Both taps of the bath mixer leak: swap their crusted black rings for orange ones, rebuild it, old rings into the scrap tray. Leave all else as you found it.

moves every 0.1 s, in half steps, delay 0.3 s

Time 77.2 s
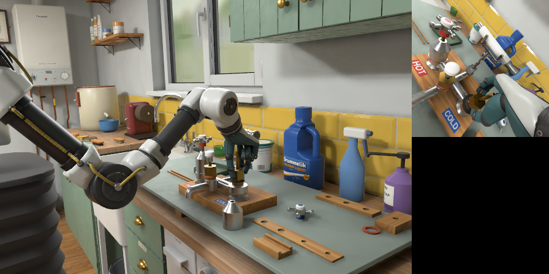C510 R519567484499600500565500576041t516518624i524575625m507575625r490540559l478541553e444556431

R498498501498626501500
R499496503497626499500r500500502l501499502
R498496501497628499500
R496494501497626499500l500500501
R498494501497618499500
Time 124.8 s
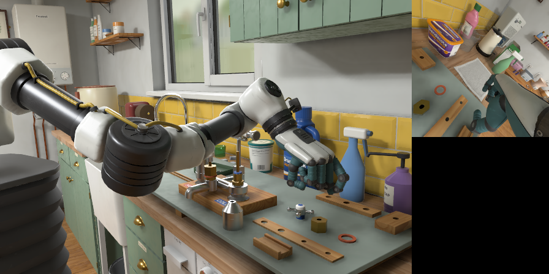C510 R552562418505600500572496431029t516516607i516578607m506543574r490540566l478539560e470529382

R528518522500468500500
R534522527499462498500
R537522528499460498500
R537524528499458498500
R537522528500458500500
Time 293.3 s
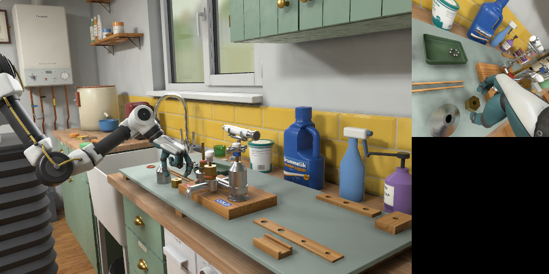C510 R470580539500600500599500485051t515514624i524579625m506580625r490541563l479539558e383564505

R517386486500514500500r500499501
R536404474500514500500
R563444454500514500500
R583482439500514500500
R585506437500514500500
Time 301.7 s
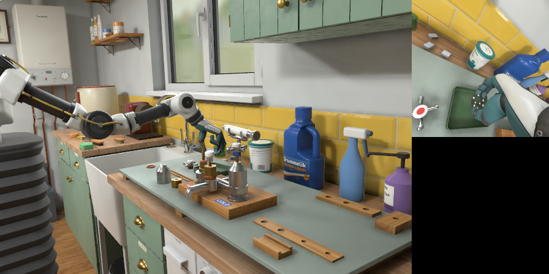C510 R501575579500600500596500529030t515523624i524568626m506568625r490543556l478541551e405538541

R496548499
R497530499
Rt502512498i499495499
R496502501
hold
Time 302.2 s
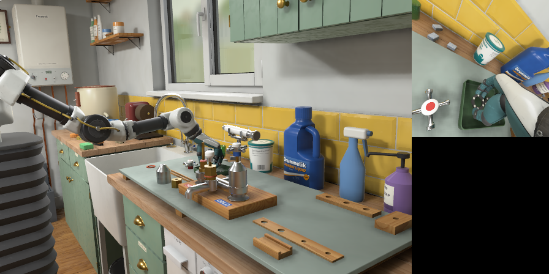C510 R499588581500600500596500529029t514523624i525567625m506568625r490543556l478542551e402541542

hold
hold
Rt501506499i499497499m500497499
Rt499500500i500499500m500499500
R497496499500498500500t500498500i500502500m500502500
Rt500496500i500504500m500504500
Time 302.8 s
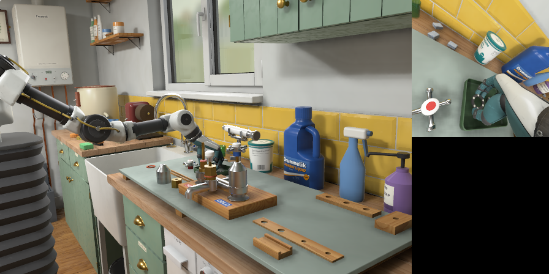C510 R499590581500600500596500529030t515523624i524567625m506568625r490543556l478542551e402541542

Rt500495500i500508500m500507500r500499502l500499501
R496494499t500497500r501497504l501498505
R496488499500502500500i499504500m500503500r500499505l501499503
R496480499r500499503l501499505
R496468501r500501504l501499504
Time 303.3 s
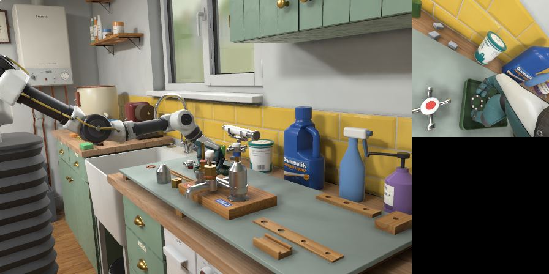C510 R499590581500600500595500530041t514518625i524574625m507574625r490542557l478541552e402541542

R496458501t501501500
R498460501r500500503l500499502
R497470499
R497484499r500500502l500500501
Rr500500502
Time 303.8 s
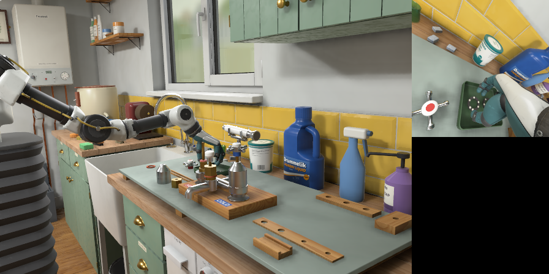C510 R499584581500600500596500529043t515518624i523576625m507576625r490542563l479539558e402541542

Rr500499501
Rr500499501
hold
Rt500499500i500501500m500499500
Rt500493501i499509502m499490495
Rt500482501i496519501m498477480
Rt500474499i494525498m499471461
Rt500477498i494520497m501480457
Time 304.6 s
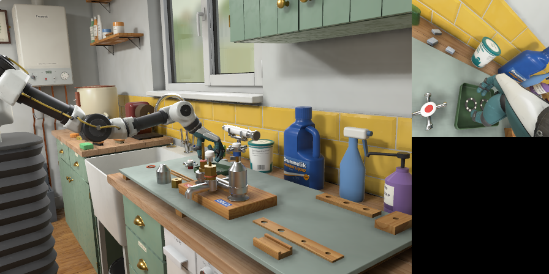C510 R500582581500600500596500529042t515518624i523576625m507575625r490540566l478539559e403540542

Ri495511497m501491474
Rm501499489
Rm500500496
Rt500499500
Rm500500498
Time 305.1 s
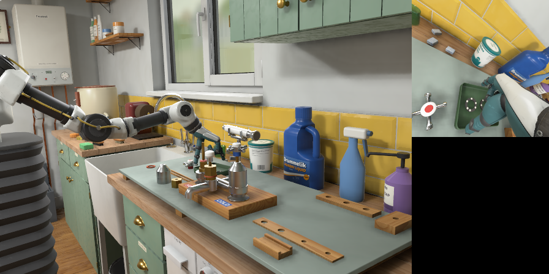C510 R500582581500600500596500529070t515489624i516605624m506544579r490540566l478539559e403540542

R494494502500498500500t500515501i500484500
R489494504500494500500t500512502i500482497
R477494507500488500500t500512500i500484493
R464494514500478500500t500508496i501487484
R454492519502470499500t500510489i500495492
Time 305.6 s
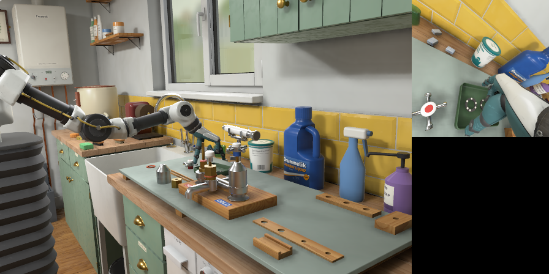C510 R499582581500600500596500530066t515491624i515601624m506544574r490540566l478539559e403540542

R445492524502462499500t501512483i500497492
R439492526502458499500t501509492i500499499
R437490527503456501500t499502503i501493496m500500498r500500498l501500499
R437492527501458502500t500500499i501499498m501500500r499500500l501500500
R437492527501458502500t499499498i500501500m500500501r500500501
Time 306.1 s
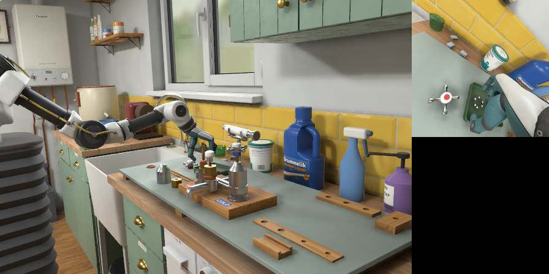C510 R492581584500600501588500547035t516512615i515580611m506544574r490540566l478539559e399546540

R437492527501458502500t500504493i500499499m500500499r500500499l500500499
R437490527503456501500t500500498i500500499m499500500r501500500l500500501
R437490527503456501500t500500501i500497499m500500499r500500499l500500499
R437492527503456501500t501499498i500502500m500500501r500500501l500500501
R439492526503458501500t500500497
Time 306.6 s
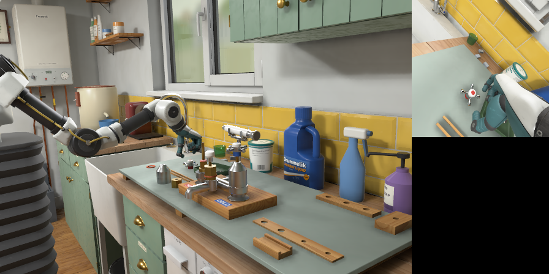C510 R477580591499600501567500575030t515515610i516577608m506544574r490540566l479539559e394552537

R437492527503458501500
R437492527501458502500
R436490529501456502500
R438490529502456499500
R437490527503456501500
